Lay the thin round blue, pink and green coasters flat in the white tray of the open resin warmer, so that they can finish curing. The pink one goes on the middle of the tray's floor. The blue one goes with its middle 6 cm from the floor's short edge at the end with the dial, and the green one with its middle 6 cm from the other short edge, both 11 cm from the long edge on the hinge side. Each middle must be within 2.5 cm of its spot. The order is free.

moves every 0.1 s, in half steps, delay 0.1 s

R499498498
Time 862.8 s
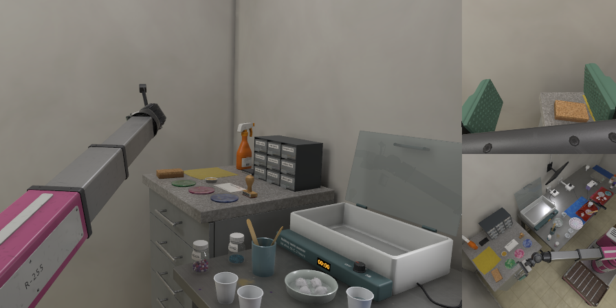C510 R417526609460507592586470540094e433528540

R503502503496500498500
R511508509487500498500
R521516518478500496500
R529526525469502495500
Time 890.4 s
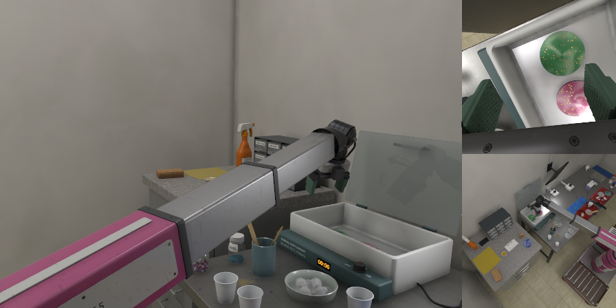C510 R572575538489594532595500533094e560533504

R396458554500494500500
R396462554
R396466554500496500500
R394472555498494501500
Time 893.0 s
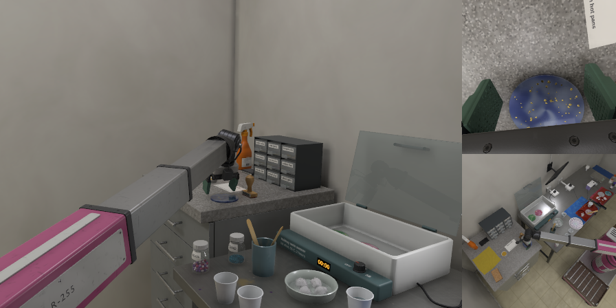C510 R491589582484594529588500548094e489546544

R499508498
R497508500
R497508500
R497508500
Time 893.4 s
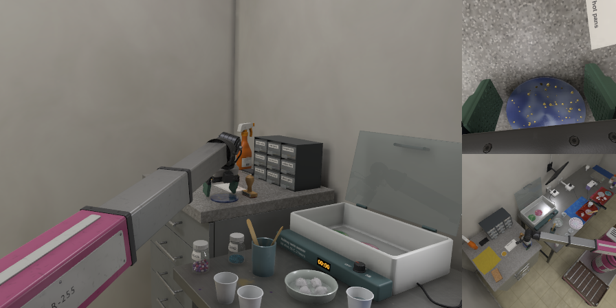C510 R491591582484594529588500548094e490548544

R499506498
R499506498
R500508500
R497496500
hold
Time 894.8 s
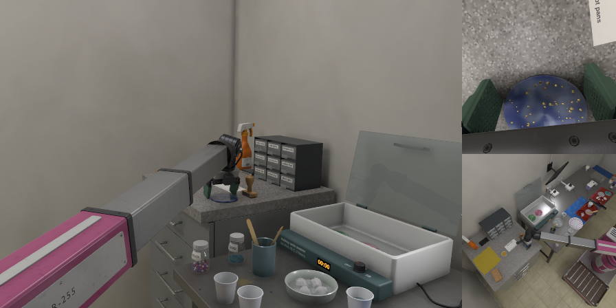C510 R492593581484594529588500548094e490549543

hold
R499496498
R499494498
R499486498
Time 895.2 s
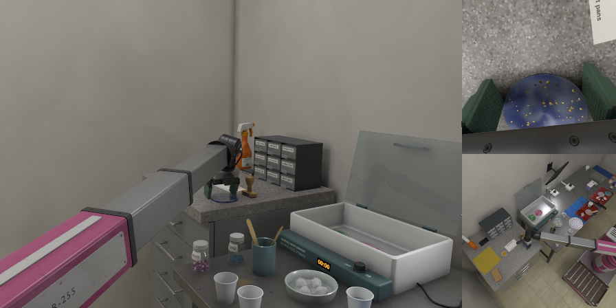C510 R492593580485595528588500548091e490549543

R497474500
R497458500
R497448500
R499460498
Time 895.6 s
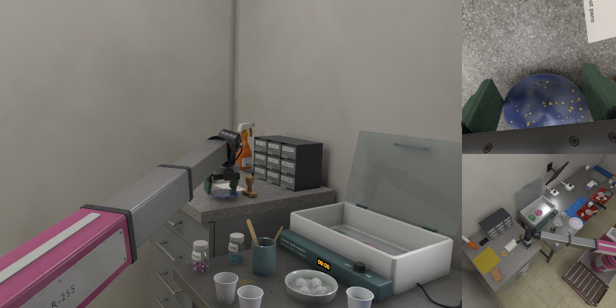C510 R492587580485595528588500548091e490545543

hold
hold
hold
R499472498
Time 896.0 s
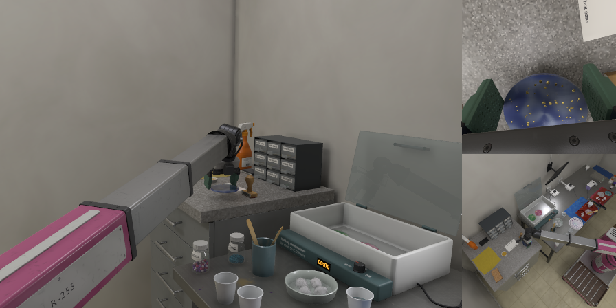C510 R492584580485595528588500548091e490541543

R500446497
R508416493
R522408486500502500500
R549420468500508500500
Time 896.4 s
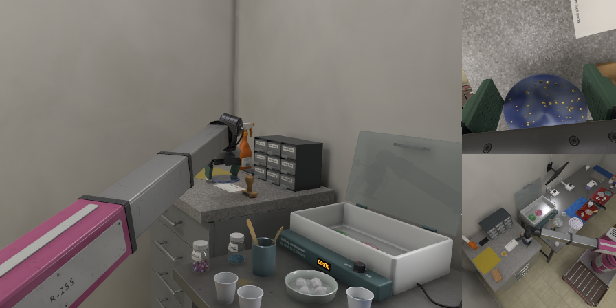C510 R493573580485595529588500547091e491533542

R573450450500512500500
R588476439500514500500
R594490437500514500500
R595496436500516500500
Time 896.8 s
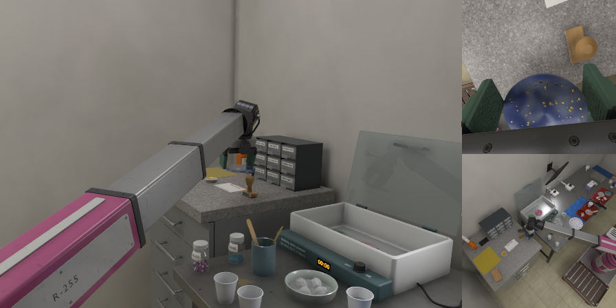C510 R508564570487595530592500540091e502523534

R597498434500516500500
R595498436499514498500
R595500436499514498500
R595504436500512497500
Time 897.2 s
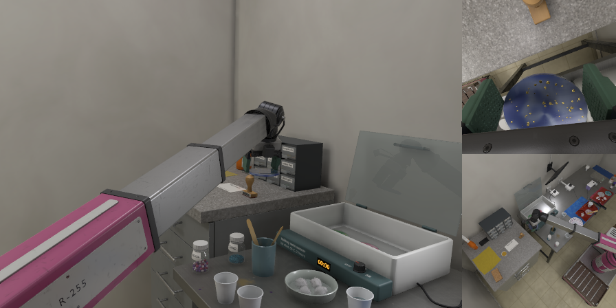C510 R528564557490595531595500531091e518523522

R595506436502512499500
R594510437500510500500
R596512437500510500500
R596516437499508498500
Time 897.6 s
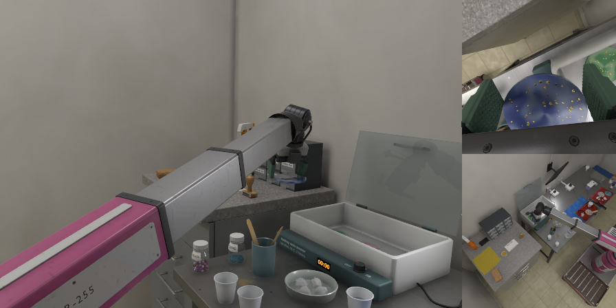C510 R548566544492594532597500523091e534525509

R594518437499506498500
R591520437499506498500
R592522438
R592526438
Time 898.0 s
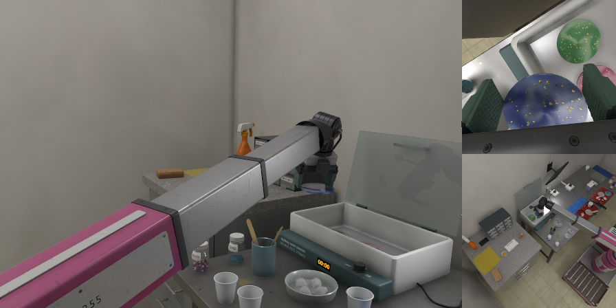C510 R567571531494594532598500518091e551529498

R591530440500502500500
R589532438
R591532440
R591534440
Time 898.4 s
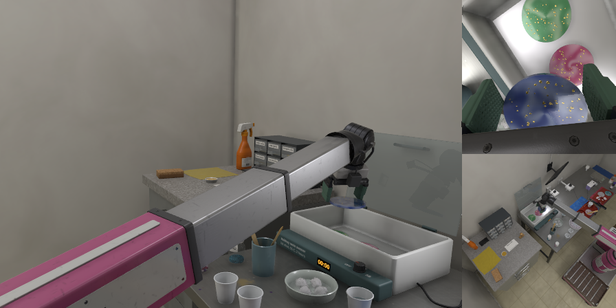C510 R586578518494594532598500517091e568535486

R588538442
R583548443
R579558447
R567574455499502498500
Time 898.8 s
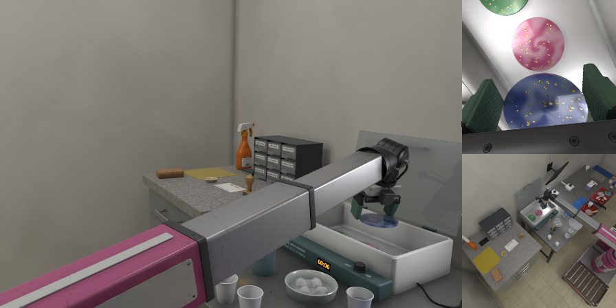C510 R604587507494594533598500517091e585543476

R551586464
R531586478499502498500
R514576488500502500500
R503556497
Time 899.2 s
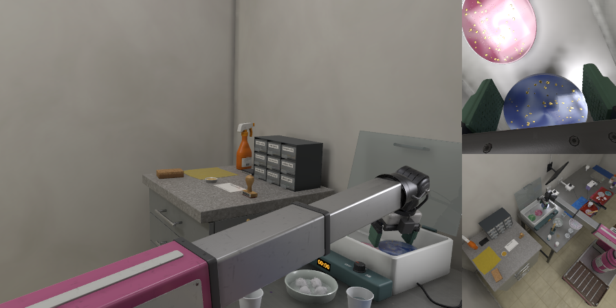C510 R613604500495595532599500516091e595558469

R499538498500502500500
R498522501
R497514500
R497508500
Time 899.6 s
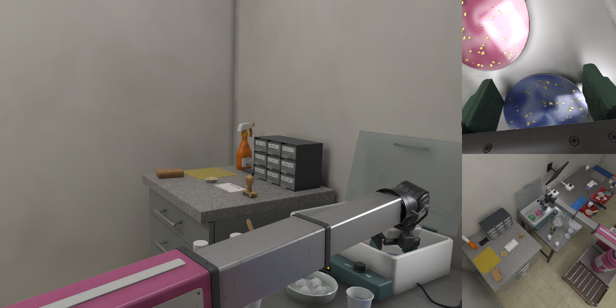C510 R614612500495594533599500515091e595566469

R497504500500500500510
hold
hold
hold
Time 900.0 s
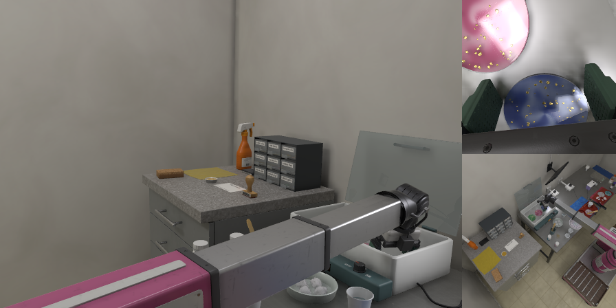C510 R613614500495594532599500515094e595568469

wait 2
R498474501
R497448500
R497416500
R497398500
R498386501
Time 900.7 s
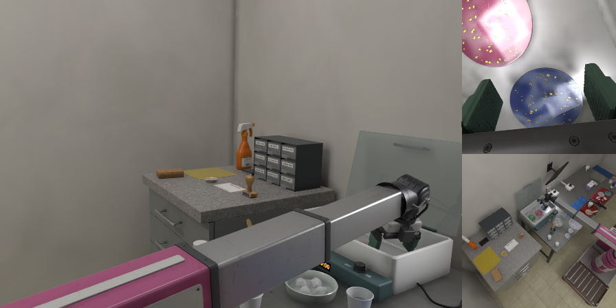C510 R613605500495594532599500515094e595560469

R496386498
R485388489
R472394477
R454414463
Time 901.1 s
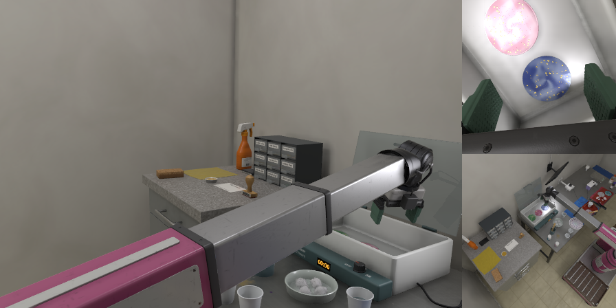C510 R613583499495594532599500515094e594540468

R441440453
R442466455
R457482466
R479490482
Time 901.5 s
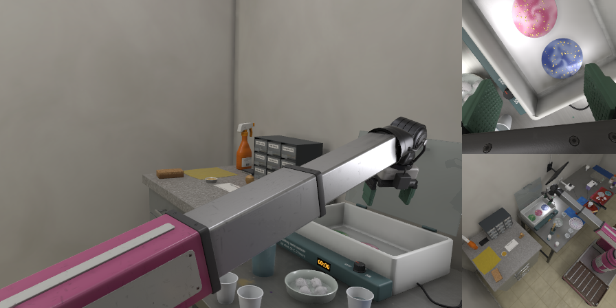C510 R603570491495594533599500515094e585529460

R492494494
hold
hold
hold
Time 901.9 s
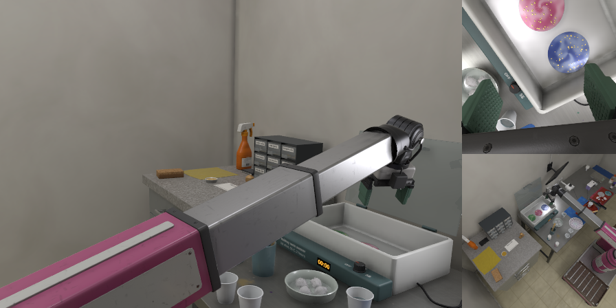C510 R600569489495594533599500515094e582528458

R497496500
hold
hold
hold
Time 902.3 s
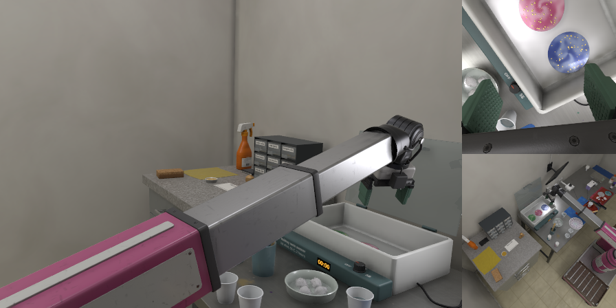C510 R600569489495594533599500515094e582528458

hold
hold
hold
hold
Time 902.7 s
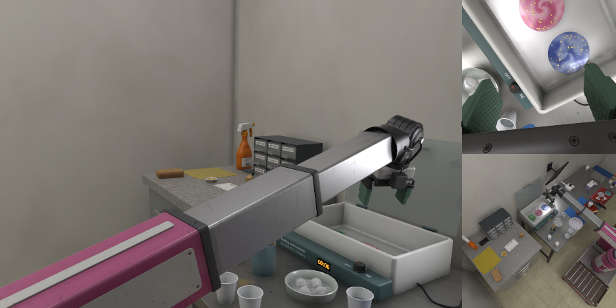C510 R600569489495594533599500515094e582528458

done
